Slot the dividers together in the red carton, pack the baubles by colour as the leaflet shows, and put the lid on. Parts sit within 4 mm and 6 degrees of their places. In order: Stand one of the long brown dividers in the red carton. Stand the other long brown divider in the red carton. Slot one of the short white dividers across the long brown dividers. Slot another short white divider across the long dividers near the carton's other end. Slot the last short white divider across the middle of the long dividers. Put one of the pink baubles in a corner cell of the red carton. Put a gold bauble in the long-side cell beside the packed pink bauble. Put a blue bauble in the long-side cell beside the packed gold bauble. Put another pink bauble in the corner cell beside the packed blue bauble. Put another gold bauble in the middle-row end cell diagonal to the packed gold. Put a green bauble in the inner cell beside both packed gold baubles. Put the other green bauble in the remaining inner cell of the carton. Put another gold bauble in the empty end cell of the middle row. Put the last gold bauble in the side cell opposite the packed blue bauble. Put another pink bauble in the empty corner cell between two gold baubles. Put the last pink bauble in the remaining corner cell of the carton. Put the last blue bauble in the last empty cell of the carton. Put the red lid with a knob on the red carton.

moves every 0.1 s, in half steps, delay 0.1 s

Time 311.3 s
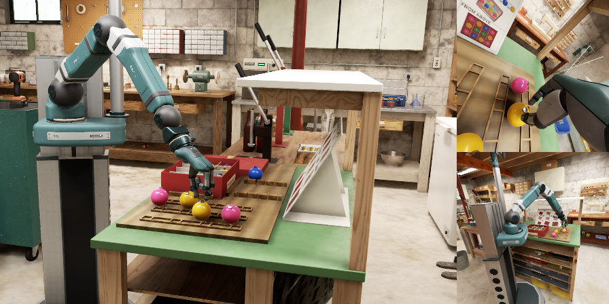C511 R484593561503600498576497435011t515528625i516565625m506543574e409481620

hold
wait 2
R503506501t500506500i500496501
R504514502
R503514501t500506500i500495500
R502508499t500506500i501493500
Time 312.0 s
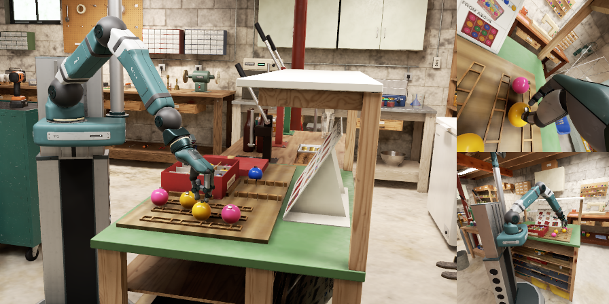C511 R484595562503600498576497435005t515533625i516562626m507543574e410483620

R500504500t500505500i501493500
Rt500501499i500496499
Rt500505498i500495498m500500499
Rt501507497i501495497m500500497
hold
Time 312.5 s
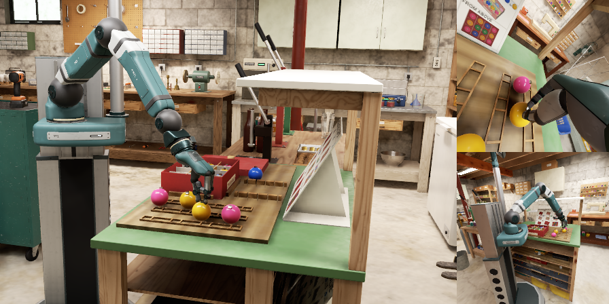C511 R484595562503600498576496435002t515534625i516559626m507543574e410483620

Rm500500497
Rm500500497
hold
Rm500500497
hold
hold
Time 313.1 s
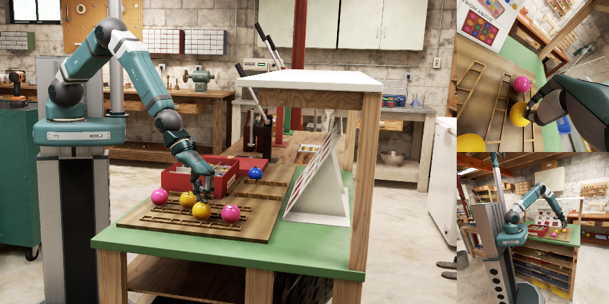C511 R484595562503600498576497435001t515535624i516559625m507544567e410483620

Rm500501498
R500502500
R500500500
R500496500
R500482500
R500460500
R498434501
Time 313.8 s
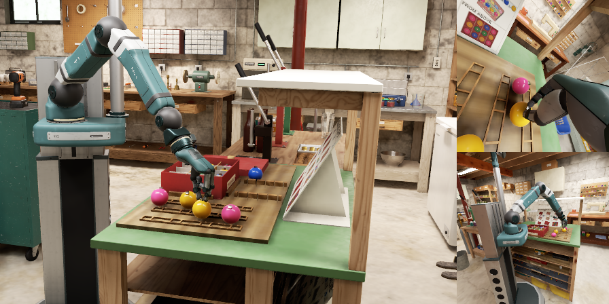C511 R484591562503600498576497435001t515535624i516559625m507545566e409480621

R498412501
R499402503500498500500
R500398504
R500398507
R497400511
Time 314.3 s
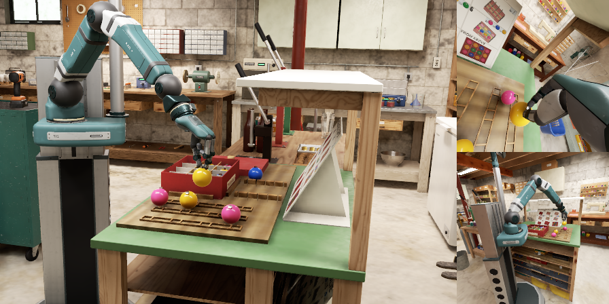C511 R484565563503600498576496435001t515535624i516559625m507545566e400468629

R497410518501498502500
R496426525501496502500
R495456538500494500500
R492484553500494500500
R490496573500490500500
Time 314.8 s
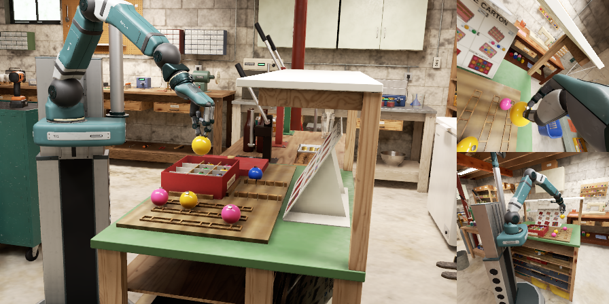C511 R482549572503600498579496438001t515535624i516559625m507545566e393460637

R488498590500488500500
R487500600501486502500
R487500603501486502500
R487500603501484502500
R487500603501484502500
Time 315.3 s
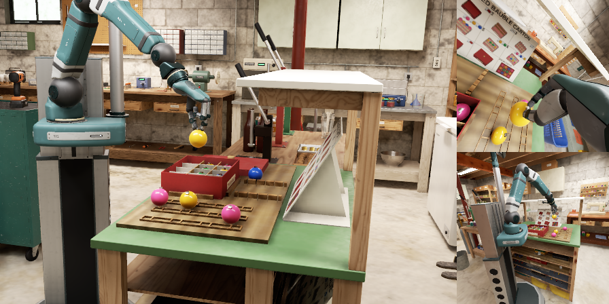C511 R478549598503600498586496450001t515535624i516559625m507545566e385453649

R487500603503484501500
R490500597502484499500
R492506577500486500500
R494518557501490502500
R498546540503494501500
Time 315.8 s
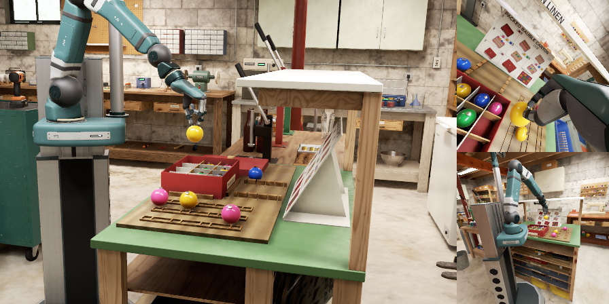C511 R475551619503600498592496461001t515535624i516559625m507545566e378450656

R499576531502496499500
R501594521500496500500
R500598512
R500600507500498500500
R500600507
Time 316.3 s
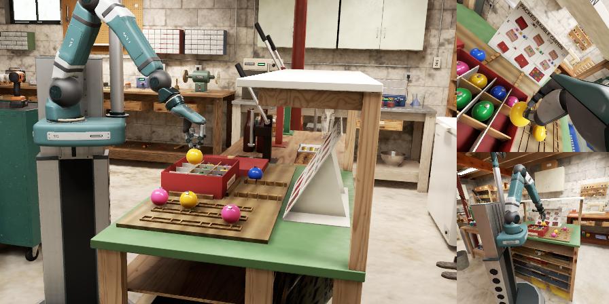C511 R475575624503600499593497464001t515535624i516559625m507545566e393456652

R499590505
R499576503
R498554501
R500532500
R500514500
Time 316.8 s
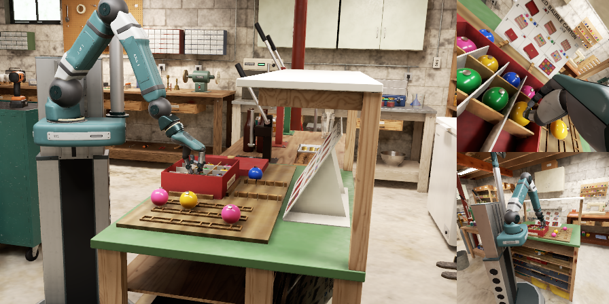C511 R475594625503600499593497464001t515535624i516559625m507545566e406464647

hold
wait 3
Rt500503499i500497499
Rt500499500i500499500
R499498498t500498500i500502500
Rt500498500
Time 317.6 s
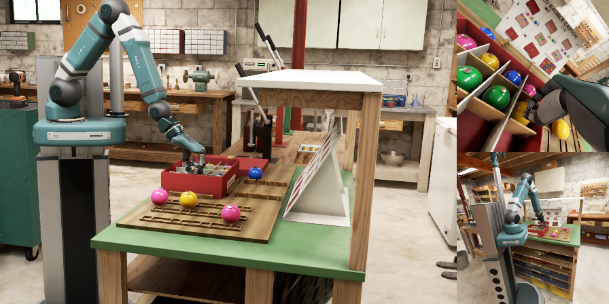C511 R475594625503600499593497464002t515534624i516559625m507545566e406464647

Ri500502500
Rt500499500m500500502
R500498500t500499500m500498504
R498494501i499501500m500499504
R498488501t500499500m500500505
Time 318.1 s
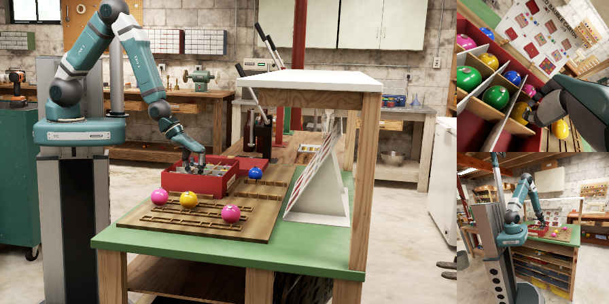C511 R474593625503600499593497464005t515533624i516561625m507543570e406464647

R500482500m500500504
R500476500m500500502
R500470500m499500502
R500474500
R500486500
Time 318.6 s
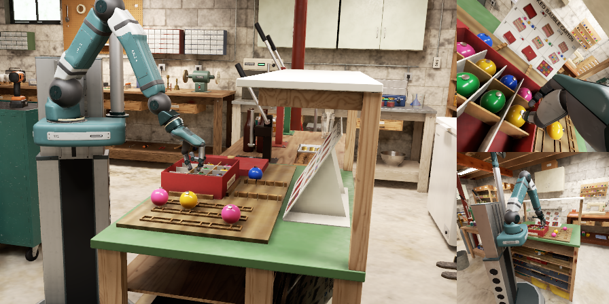C511 R474587625503600499593497464006t515532624i515562625m506543574e401461649

hold
hold
hold
R498500492502506499500t500487500i500512500
R497500483506512499500t500475500i499524500
R497500472510518497500i500523500
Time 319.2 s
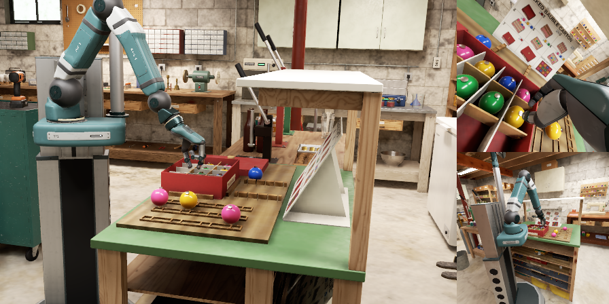C511 R474587624504600500592497462014t515526624i515567625m506544574e401460648

R496500463511526496500t500485500
R493500457514528496500
R492500456514530496500i500502500
R491502454515530494500
R491502454515530494500
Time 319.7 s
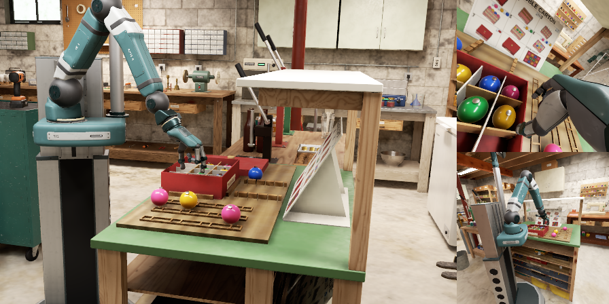C511 R473587614509599511580500440043t515507624i515586625m506544574e400462643

R491502454515530494500
R493502453515530494500
R492502451512530493500
R490504452512530493500
R491506454515530494500
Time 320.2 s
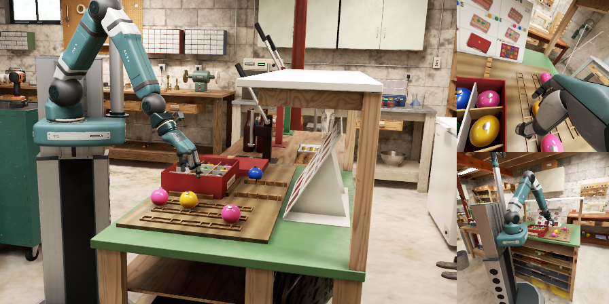C511 R472587602520596520559505420044t515507624i515587625m506544574e400463638

R491506454514530492500
R490508452514530492500
R490510452512530493500
R492514456512528493500
R491520461510526494500
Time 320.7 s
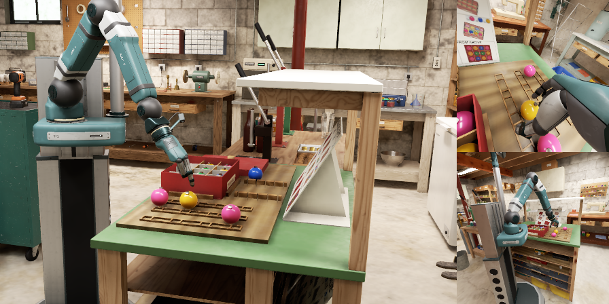C511 R471589590533591525535513407044t515507624i515587625m506544574e401467632

R492524470508518493500
R495524480504512495500
R497514490
hold
R497500499500500500500
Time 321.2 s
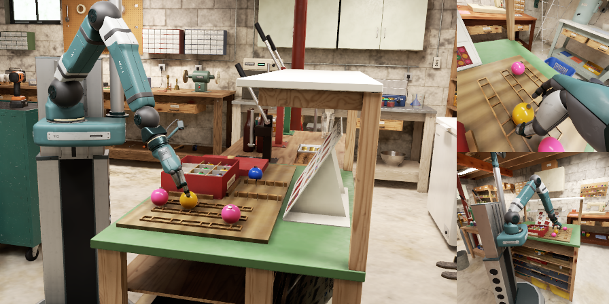C511 R470594585540588526523517404044t515507624i515587625m506544574e403470628

R499500498
hold
hold
hold
R503510501
R505520501
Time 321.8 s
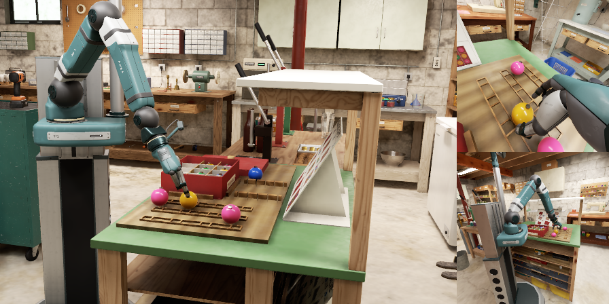C511 R470595585539588526523518404044t515507624i515587625m506544574e403471628

R508526502500498500500
R506530503
R505526504
R504520502
R503510501
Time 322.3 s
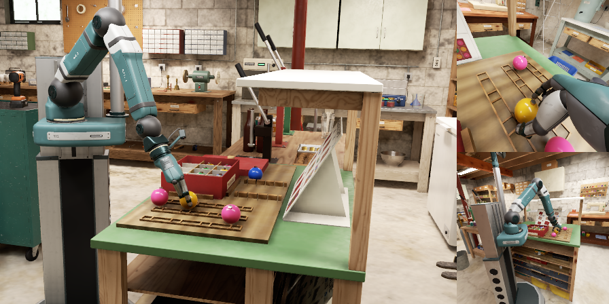C511 R472602585539588526524518405044t515507624i515587625m506544574e407475625

hold
hold
Rt500505500i500495500
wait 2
Rt500504500i500495500
Ri500495500
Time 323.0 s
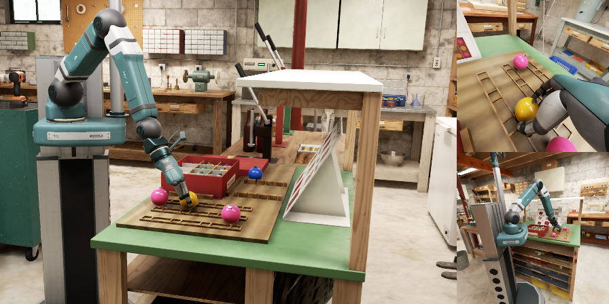C511 R472603585539588526524518405037t515511624i515582626m506544574e408476625

Rt500503500i500495500
Rt500499500i500499500
Rt500503500i500497500m500500499
Rt500505500i500495500m501500497
Rt501506499
Rt501506499i501494499m500500497
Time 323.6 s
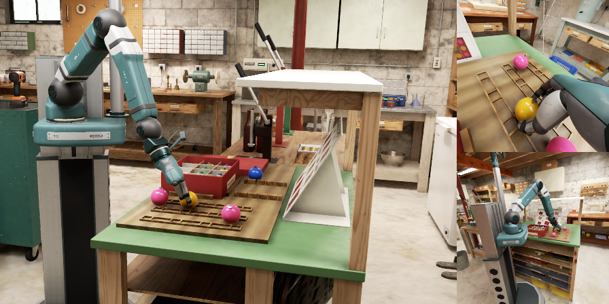C511 R472603585539588526524518405033t515513625i515578626m506544572e408476625

Rm500500497
Rt500506500m500500497
Rm500500497
hold
hold
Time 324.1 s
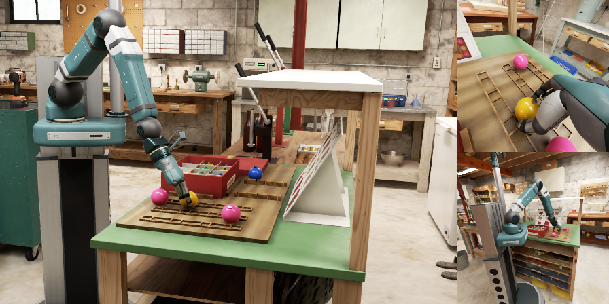C511 R472603585539588526524518405033t515513624i516578625m506544568e408476625

R500494500496494500500
R501488502491490501500
R501490502484484500500
R501496502479478501500
R502498503477476500500
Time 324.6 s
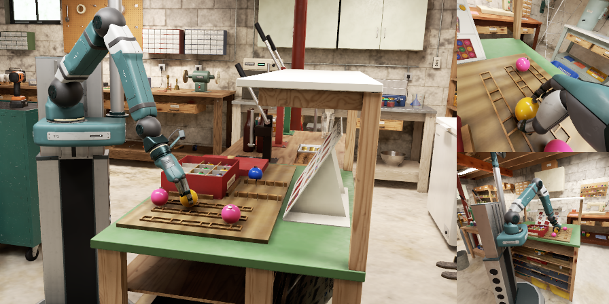C511 R472601585537590522533509406032t515513624i516578625m506544567e407475626

R502498503477478500500
R500498504475478501500
R500500504475478501500
R502500503478480502500
R502502503479484501500
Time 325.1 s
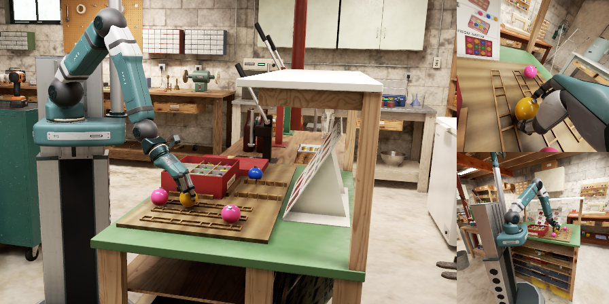C511 R472601586533594508553489416032t515513624i516578625m506544567e408476626

R500506504484488500500
R499510503491492501500
hold
hold
hold
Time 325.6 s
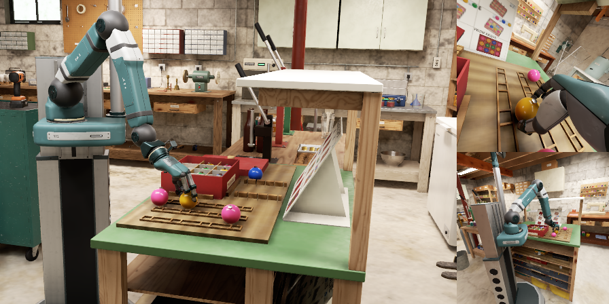C511 R472602586532595501559481422032t515513624i516578625m506544567e409477626

R500500500500500500500t501504500i500496500m500500499
Rt500501500i500499500
Rt500499500i500501500m500500501
Rt500497500i500503500m500500501
Rt500496500i500504500
hold
Rt500499500i500503500m500500502
Rm500500504
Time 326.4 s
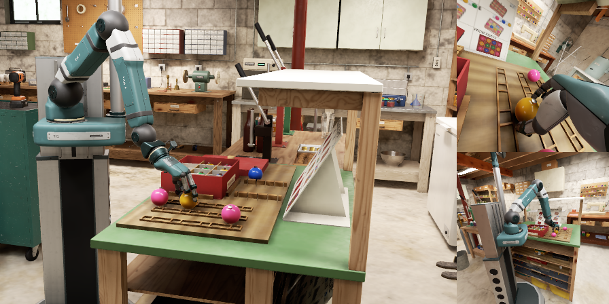C511 R472602586532595501559481422039t515509625i515583625m506544568e409477626

Rm500500505
Rm500500504
R500498500m500500503
R500492500
R498484501
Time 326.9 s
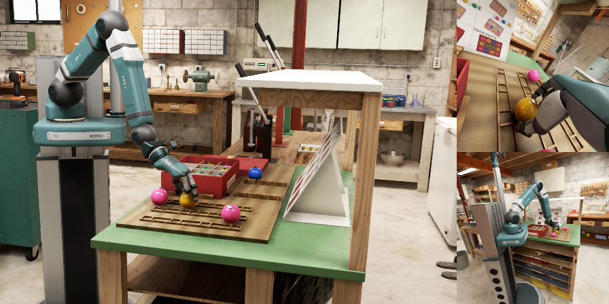C511 R473602586532595501559481422039t515510624i515584625m506544574e409477626

R496474500
R493466500
R493468500
R496474500500500500500
R497486499
